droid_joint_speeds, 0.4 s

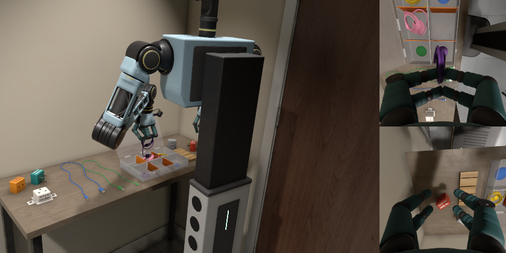R joints -7 -1 11 115 0 -108 -106, 359 -290 896, 0 0 -100, -10 99 0, 40, tips 19 -28 131, 19 28 131, -19 28 131, -19 -28 131. L joints 1 27 -44 131 21 -111 64, 276 107 934, 0 0 -100, -99 -15 0, 0, tips 19 8 108, 19 -9 108, -19 -5 109, -19 5 109. Torso joints 835. Base. Camera -864 750 1465, 75 -58 -33, -59 -80 8

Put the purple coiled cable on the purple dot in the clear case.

[0.00, 0.00, 0.00, 0.00, 0.00, 0.00, 0.00, 0.64, 0.000, 0.000, 0.000, 0.000, 0.000, 0.000, 0.000, 0.000, 0.000, 0.000, 0.000, 0.000, -0.08, 0.05, -0.06, -0.27, -0.09, 0.33, -0.07, 1.00, 0.000, 0.000, 0.000, 0.000, 0.000, 0.000, 0.000, 0.000, 0.000, 0.000, 0.000, 0.000, 0.000, 0.000, 0.000, 0.000]
